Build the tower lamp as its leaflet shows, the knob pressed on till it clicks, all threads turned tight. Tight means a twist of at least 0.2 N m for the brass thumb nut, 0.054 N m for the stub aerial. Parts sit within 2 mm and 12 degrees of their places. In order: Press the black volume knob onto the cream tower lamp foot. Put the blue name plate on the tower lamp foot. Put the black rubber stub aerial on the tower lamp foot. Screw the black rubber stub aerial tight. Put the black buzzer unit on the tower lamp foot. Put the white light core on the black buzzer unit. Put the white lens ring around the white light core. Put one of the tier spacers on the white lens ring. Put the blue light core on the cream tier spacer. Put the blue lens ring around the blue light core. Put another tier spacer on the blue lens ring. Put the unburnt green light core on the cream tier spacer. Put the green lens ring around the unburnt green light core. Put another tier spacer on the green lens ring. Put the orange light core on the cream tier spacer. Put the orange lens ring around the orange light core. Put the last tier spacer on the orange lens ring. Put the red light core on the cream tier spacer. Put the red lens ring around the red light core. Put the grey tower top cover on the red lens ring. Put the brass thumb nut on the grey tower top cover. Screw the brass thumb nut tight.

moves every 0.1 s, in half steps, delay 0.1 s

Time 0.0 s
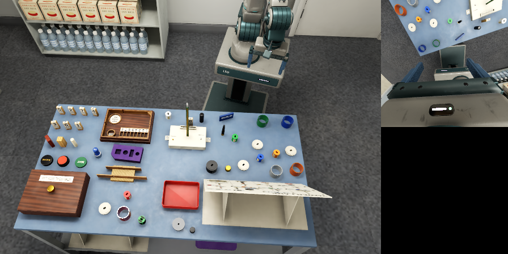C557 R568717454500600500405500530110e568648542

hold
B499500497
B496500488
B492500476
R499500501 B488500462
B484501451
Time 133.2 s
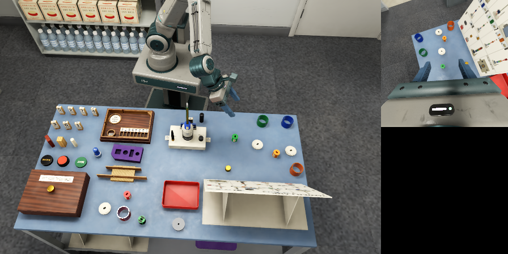C557 R546741425558579482470500405071e503659516

R592560529
R590564532e551528506
R588566533e551530506
R587566532500502500500e553536507
R588568530
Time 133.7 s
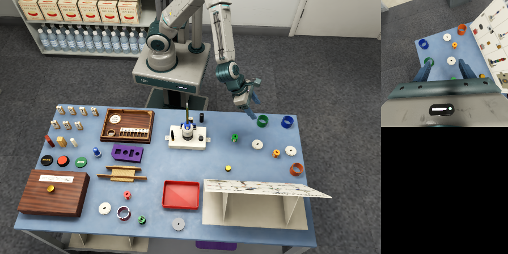C557 R570757433558579481469500405071e517667518

R590566532
R590564532e571560523
R587566532e571566526
R588566533e570574530
R588566530e564576530
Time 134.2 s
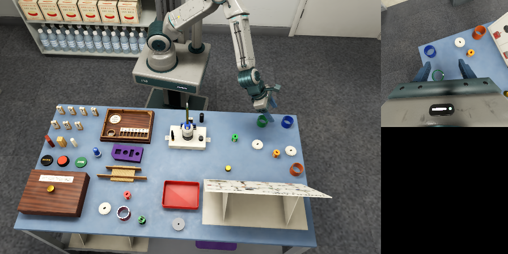C557 R593775441558579481469500405071e534682523

R590566532e555574525
R584562529e547570523
R569552524e543572527
R552540520
R536526514
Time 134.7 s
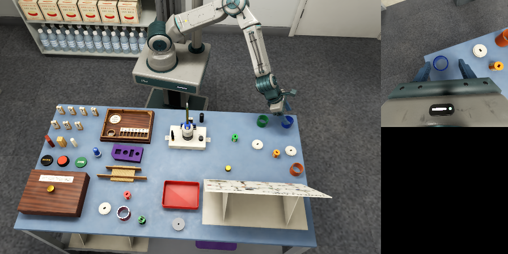C557 R613790448558579481469500405071e546701529

R519512506
R507504501
R501500501
hold
hold
hold
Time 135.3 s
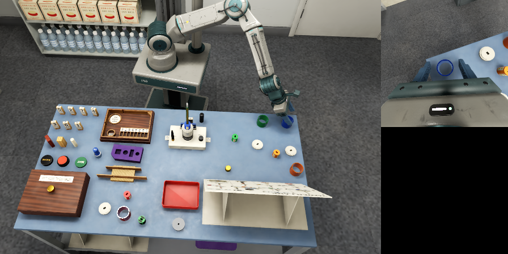C557 R616791449558579481469500405071e547703529

R500512500
R500524500
R500538500
R500544500
R499538501
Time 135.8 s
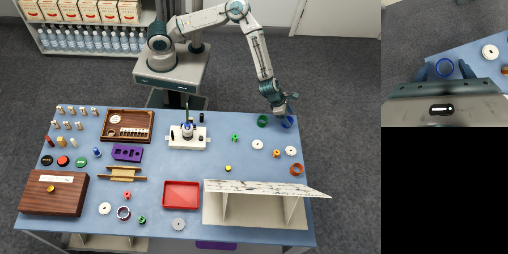C557 R616798449558579481469500405071e549707528

R500524500
R499512499
R499508499
hold
hold
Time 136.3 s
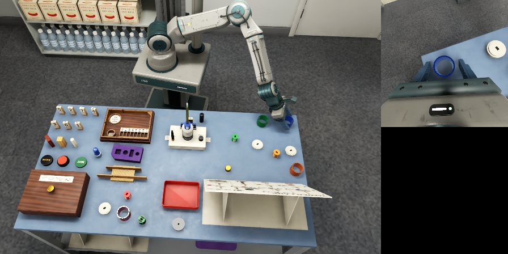C557 R616802449558579481469500405071e550709528

R499498501500500500460
R499498501500500500460
R500500500500500500460
R500500500500500500490
R500500500500500500490
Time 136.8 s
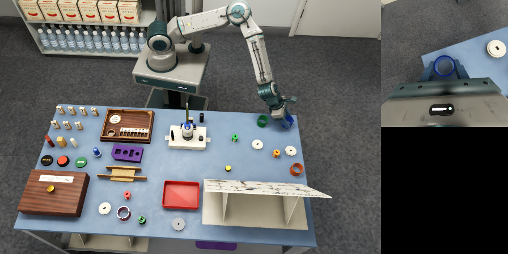C557 R616802449558579481469500405049e550709528

R500500500499500499490
hold
hold
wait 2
R500486500
R496470499
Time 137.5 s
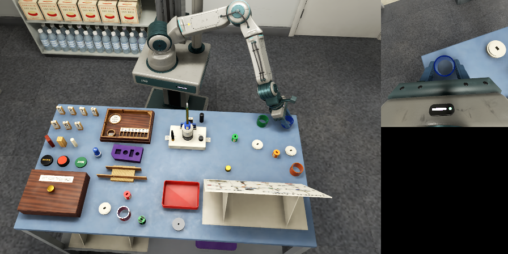C557 R616802449559579481469500405049e550709529

R481446497500502500500
R463432494e475442507
R436430488501504501500e468432506
R414436485501506501500e463432505
R403442483500506500500e461434505
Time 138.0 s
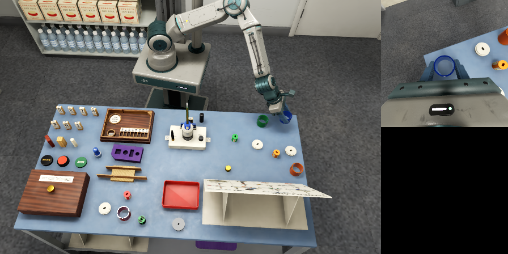C557 R606787447558579480467500406049e543695530

R401440481500506500500
R401440481
R403442483501504501500
R403442483501506501500
R403442483500506500500
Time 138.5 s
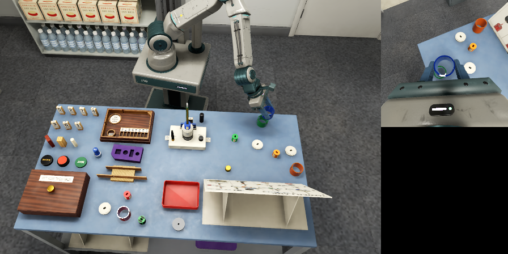C557 R581772443557579477463500407049e532679531

R401442481499506501500e443442495
R401444481500506500500e439444494
R401442481501506501500
R401444481501506501500
R401444481500506500500
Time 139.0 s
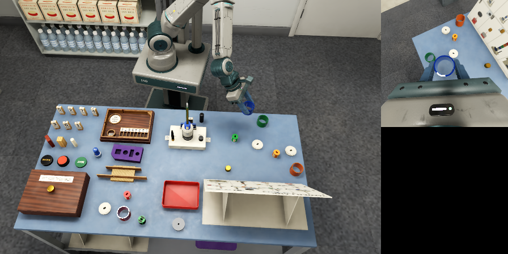C557 R556757438556579474458500409049e517666530

R403444480500506500500
R400444480500506500500
R401444481500506500500
R401444481500506500500e449474500
R403444480500506500500e459480501
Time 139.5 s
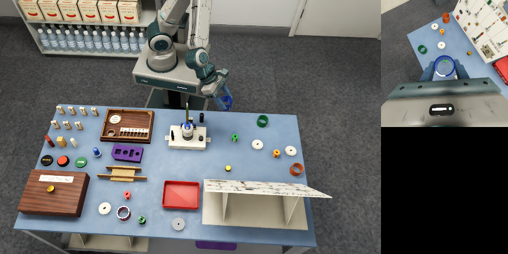C557 R530743434555578471453500412049e501656529

R403446480501506501500e464484498
R403446480501506501500e467488495
R404448481500504500500e471490493
R414454482499504501500
R430472486499504501500
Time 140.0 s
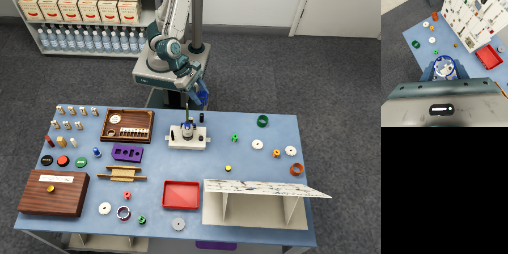C557 R505729429553579469449500414049e492653528

R448494489500504500500
R470524495
R487550496e472492478
R499572499e466492469
R500584500e470494462
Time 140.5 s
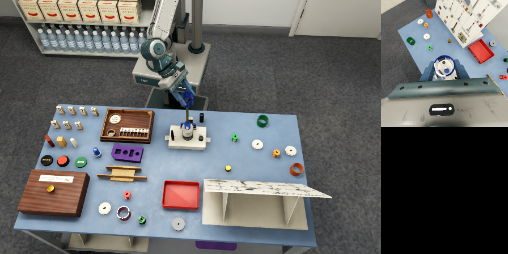C557 R495734427552579468447500415049e484651523

R499592501e517510448
R499600501e559526434
R503608500
R499604499
R497590500
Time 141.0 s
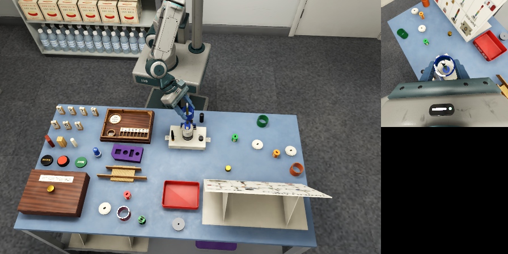C557 R496759427552579467447500415049e495657505

R499574501
R499550501
R499530501
R500514500
R500506500
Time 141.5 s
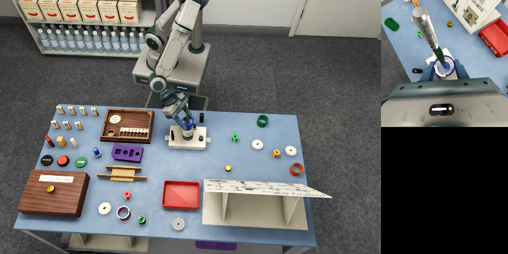C557 R496774427552579467447500415049e502664495

hold
hold
hold
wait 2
R496504504495500490500
R491506508489500482500
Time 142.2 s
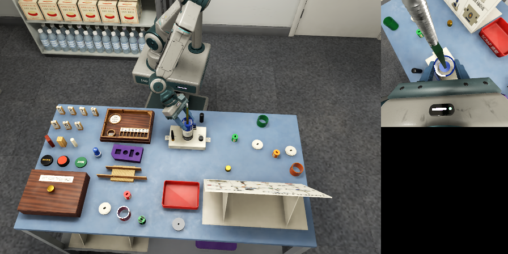C557 R495774427554577466447500415049e502665494

R490508505491500484500
R497506500
R504504498500500500500
R507502495502500504500
R507502495505500507500
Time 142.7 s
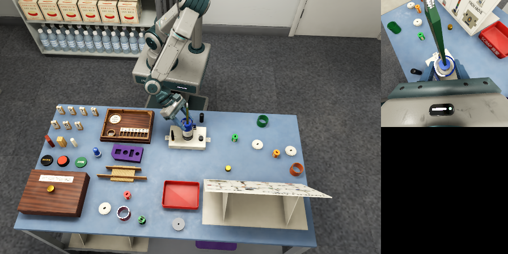C557 R495776428558573464447500415049e501667490

R505504497506500511500
R501504499506500511500e504494514
R500504500505500510500
hold
hold
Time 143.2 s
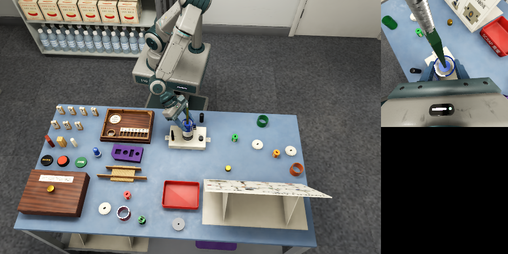C557 R495777427552579467447500415049e502666493

hold
R500502500501500501512
hold
R500502500500500500500
hold
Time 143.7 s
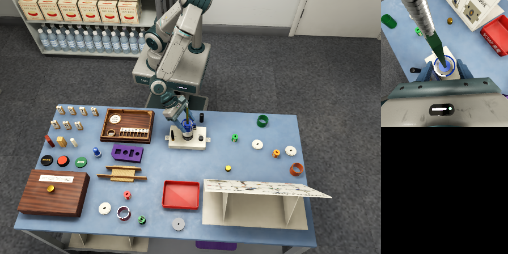C557 R496777427552579467447500415061e503666493

R499498501
R499486501
R496472502
R488448508
R478430513500500500509
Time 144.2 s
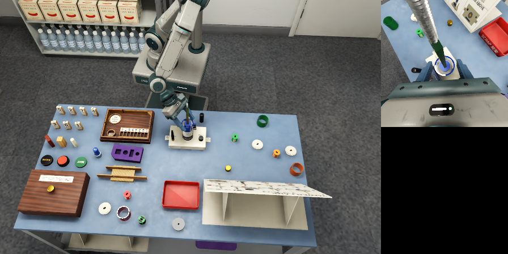C557 R494771428552579467447500415061e499662498

R473426516500498500500
R478432510500496500500e439462556
R505436491500492500500
R531434471500486500500
R553432456500482500500
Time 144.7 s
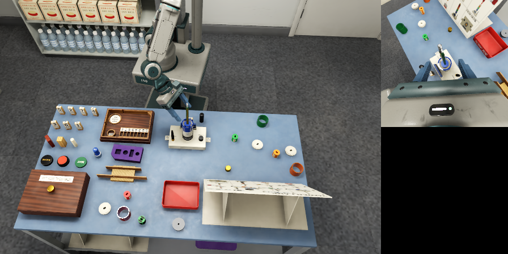C557 R493753428554579470452500412070e488654510

R565432451500480500500
R578440452501476499500
R587456454501474499500
R596482462500472500500
R599504473499472499500
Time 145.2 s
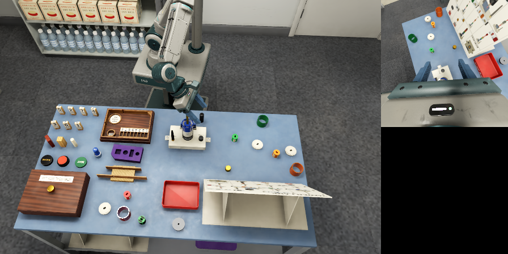C557 R513741416558579483472500404070e498659505

R598530486499474499500
R593552495499476499500
R587566505500478500500
R580572510501480499500
R576576511500480497500
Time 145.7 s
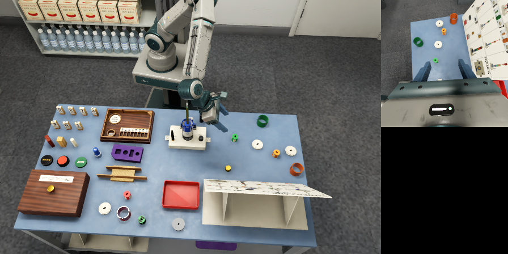C557 R537754415561579496493501400070e511669496

R576578511499480499500
R576578511500482500500
R576578511500482500500e560564484
R576578511499482499500e561570485
R577578513499480499500e566580492
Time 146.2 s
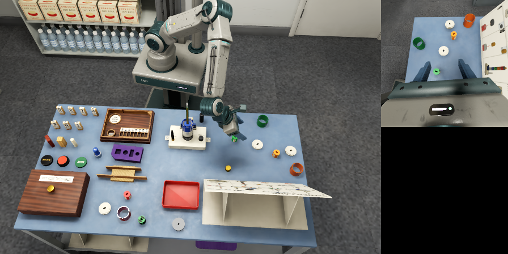C557 R557774417561579506510500400070e525685491

R574576513500482500500e556578491
R571574510500482500500e551580494
R561562509500484500500e544574496
R550550507499488499500e532560497
R534534507499492499500
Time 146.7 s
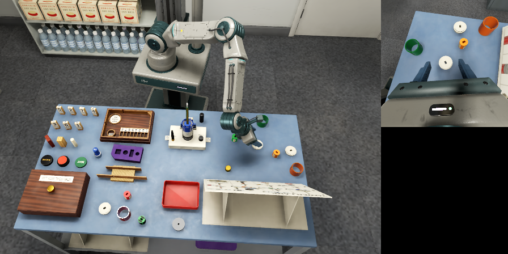C557 R574791420559579516525500403070e537704489

R519522503
R510510501500498500500
R503502500
hold
hold
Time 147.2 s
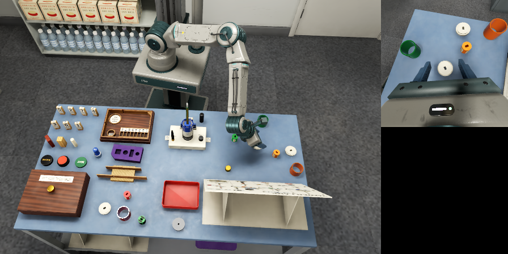C557 R577794421559579517527500404070e538707488

hold
hold
R500510500
R500524500
R499540501
R499544501
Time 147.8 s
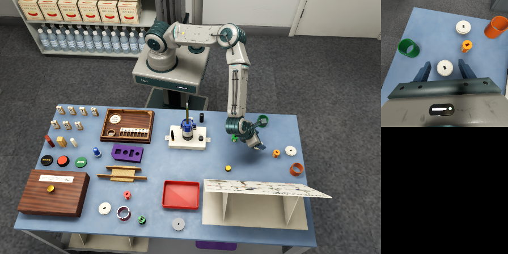C557 R577799420559579517527500404070e539709487

R499538501
R500524500
R500514500
hold
R500502500
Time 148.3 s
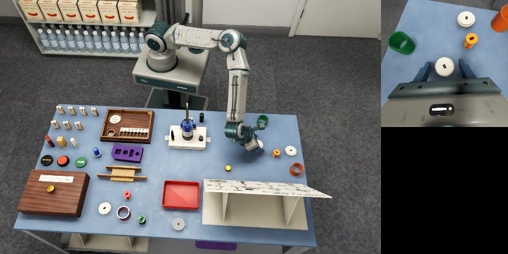C557 R577805421559579517527500404070e540713486

R500500500500500500460
R500500500500500500460
R500500500500500500460
R500500500500500500490
R500500500500500500490
R499500501500500500490
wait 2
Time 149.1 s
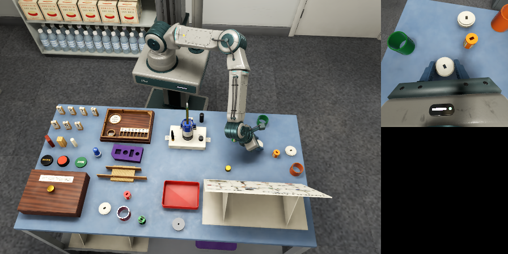C557 R577805421559579517527500404049e540713486

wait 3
R500488500
R499472499
R492446500500502500500
R480426501500506500500
R465414503500512500500
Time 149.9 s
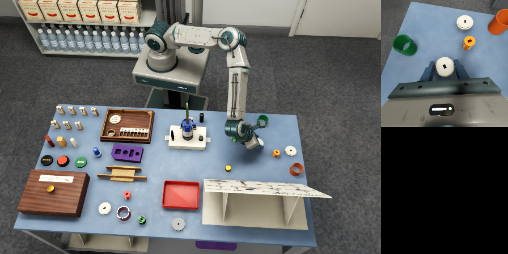C557 R576797421559579516526500403049e538706489

R448410504500516500500
R441410506500518500500
R439410505500518500500
R439412505500518500500
R438412503500520500500
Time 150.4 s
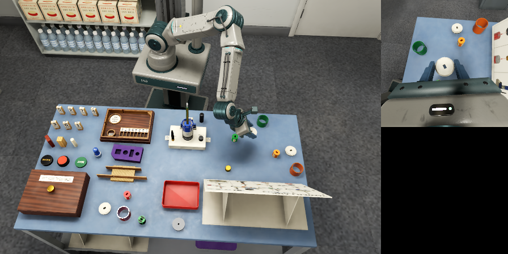C557 R562774422561579507511499401049e531688498

R437414505501520501500
R437414505501520501500
R434418505500518500500
R427422507500520500500
R421428507500520500500
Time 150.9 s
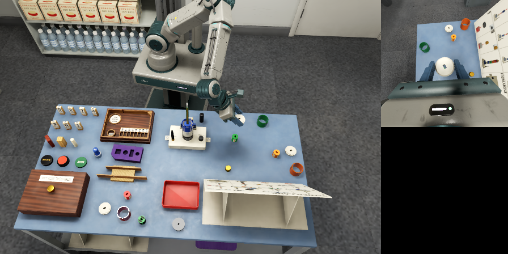C557 R545753423561579496493499400049e521672508

R417432506500520500500
R411440506500520500500
R408448507500520500500
R404456508501520501500
R401462508501520501500
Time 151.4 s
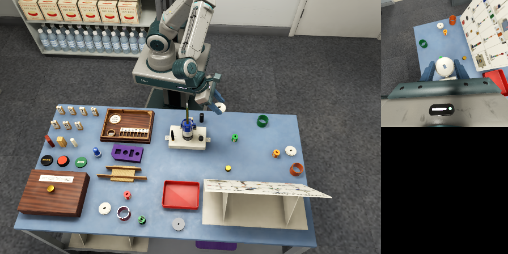C557 R523737425560579484475499403049e508662516

R403470507500520500500
R408478507500518500500e471484509
R424486507500514500500e482490505
R442490505500510500500e487494502
R462492504500506500500
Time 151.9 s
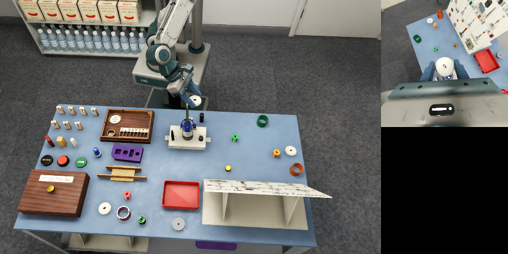C557 R500731427557579475460500408049e501657518

R476494500501504501500
R489498501
R494500500500502500500
hold
hold
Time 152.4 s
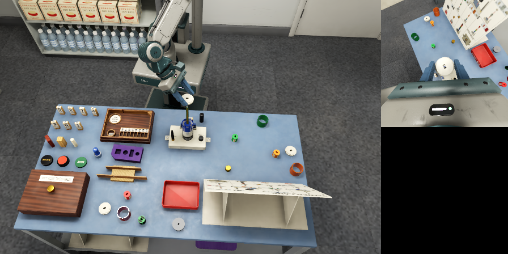C557 R495730428556579474458500409049e500657518

hold
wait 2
R500510500
R500518500
R500524500
R499524501
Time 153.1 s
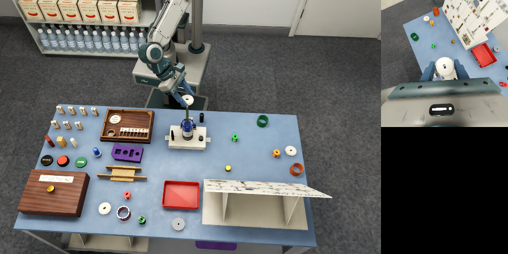C557 R496732428556579474458500409049e499657517

R499524501e505502488
R500524500e508504488
R500530500
R500536500
R499544499
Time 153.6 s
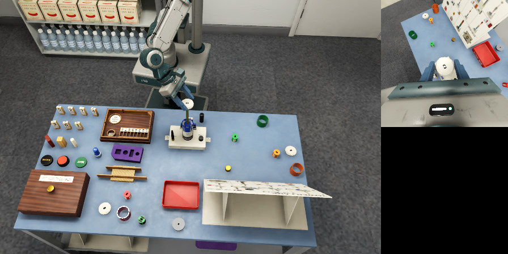C557 R496739428556579474458500409049e500657514

R500552500
R500568500e516518461
R500582500e525526448
R500588500
R499582501
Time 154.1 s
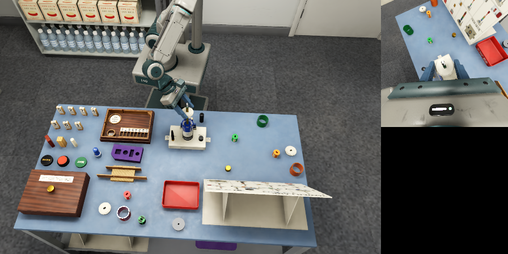C557 R496756427556579474458500409049e504662503

R499566501
R500550500
R500534500
R500522500
R500512500
